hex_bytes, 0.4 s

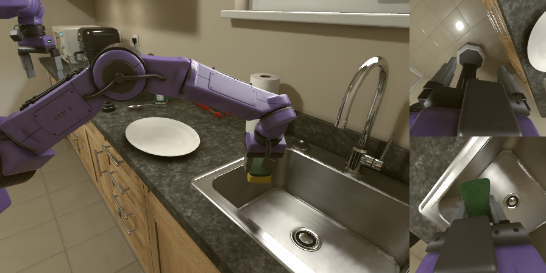R 159 402 603, -2 93 35, 100 1 3, 51. L -537 206 849, 0 100 0, 99 0 -14, 94. Camera 1364, 1 45 89, 100 -2 0

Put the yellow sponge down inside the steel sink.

62785DC2F8068037E9798800800800800800800000
